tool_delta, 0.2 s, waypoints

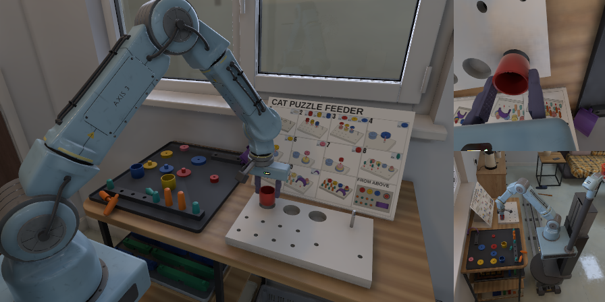R 79 461 692, -1 100 0, -91 0 42, 44. Base. Camera 532, -1 44 90, 100 3 0

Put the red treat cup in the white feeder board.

R500500506501499500490 B500500500
